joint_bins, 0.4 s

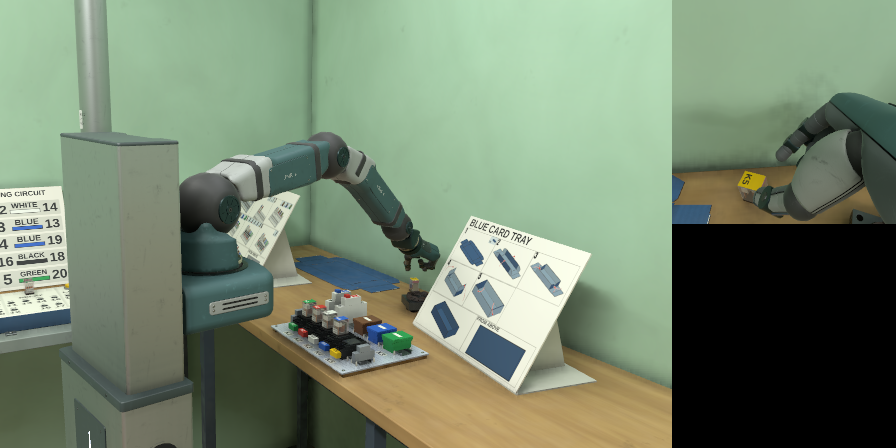R joints -14 73 56 0 60, 841 235 85, 30 61 -74, 87 -49 -6, 19, tips 16 22 125, 16 70 126, 6 43 74. Torso joints 679. Base. Camera -513 -1030 556, 63 75 -19, 77 -64 2

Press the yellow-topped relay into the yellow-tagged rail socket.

128 133 118 133 128 52 128 128 128 128 128 128 128 128 128 128 128 128 128
